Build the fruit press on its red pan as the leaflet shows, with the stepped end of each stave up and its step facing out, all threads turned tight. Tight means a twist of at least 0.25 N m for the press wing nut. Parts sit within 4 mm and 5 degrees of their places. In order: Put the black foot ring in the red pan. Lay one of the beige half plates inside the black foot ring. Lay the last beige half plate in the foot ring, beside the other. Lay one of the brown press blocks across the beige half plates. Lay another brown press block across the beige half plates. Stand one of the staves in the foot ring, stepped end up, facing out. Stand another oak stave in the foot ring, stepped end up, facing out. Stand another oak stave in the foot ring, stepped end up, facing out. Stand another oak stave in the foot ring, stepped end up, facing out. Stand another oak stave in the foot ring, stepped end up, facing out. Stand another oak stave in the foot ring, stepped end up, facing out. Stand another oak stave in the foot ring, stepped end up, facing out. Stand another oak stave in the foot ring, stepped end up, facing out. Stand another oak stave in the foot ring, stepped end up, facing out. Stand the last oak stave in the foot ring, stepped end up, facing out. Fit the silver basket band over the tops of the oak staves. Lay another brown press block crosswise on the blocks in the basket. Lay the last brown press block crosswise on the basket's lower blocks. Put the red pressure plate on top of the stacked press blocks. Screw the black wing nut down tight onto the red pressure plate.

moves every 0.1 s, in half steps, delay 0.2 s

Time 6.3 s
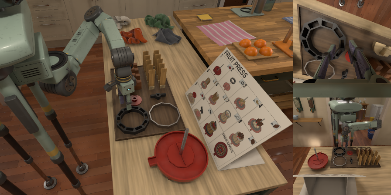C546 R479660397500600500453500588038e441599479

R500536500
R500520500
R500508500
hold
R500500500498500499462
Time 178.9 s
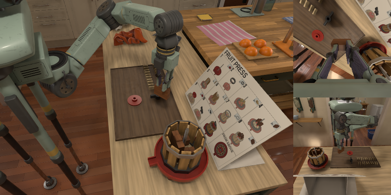C546 R522622384499600500572501430022e468584452

R557466384499540497500
R558474383499540497500
R552488384499540497500
R542502389499538497500
R525510412498532499500
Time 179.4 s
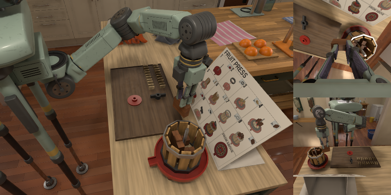C546 R535614356499600500545501411022e485583421

R513514439498522499500
R507510474499512497500
hold
hold
R499500502
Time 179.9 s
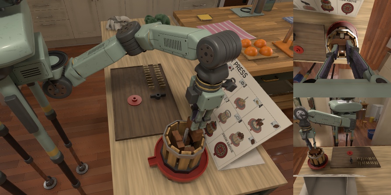C546 R540616339500600500525500403022e489585407

R500502500
R498514499
R497530501500498500500
R497542501e509522520
R500548500e510526518
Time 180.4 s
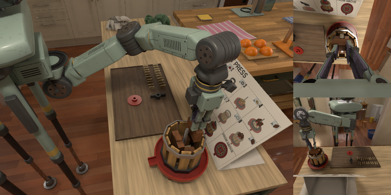C546 R539618339500600500525500403022e489586409

R500548500e508524517
R500544500
R500534500
R500524500
R500512500
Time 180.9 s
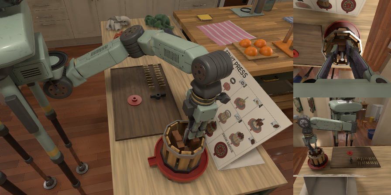C546 R539631339500600500526500403022e492592413

hold
hold
R500502500500500500513
hold
hold
